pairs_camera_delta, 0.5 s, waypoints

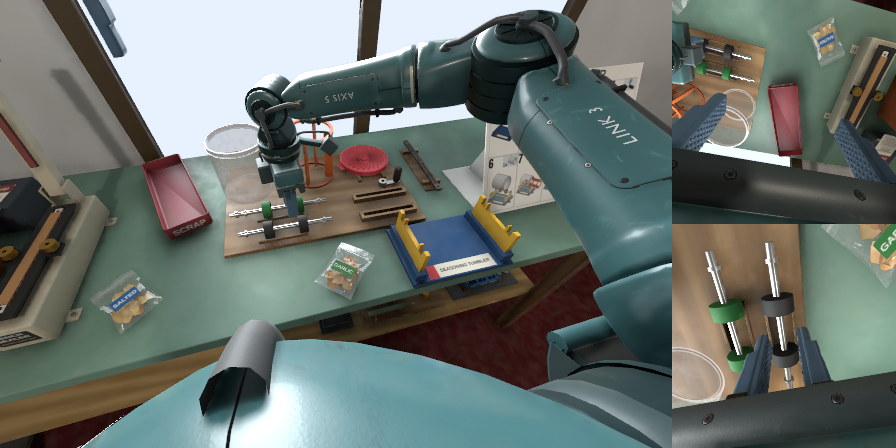R -93 -39 546, 0 67 75, 34 70 -63, 26. L -298 -185 278, 0 67 74, -97 19 -17, 110. Base. Head -15 48. Camera 478, 0 -67 -74

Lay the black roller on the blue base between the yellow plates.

R: position x=-21 y=+3 z=+7 rotation rx=+0.1 ry=+4.1 rz=+5.2 | L: position x=+0 y=+0 z=+0 | base forward=+0 left=+0 turn_left=+0.0
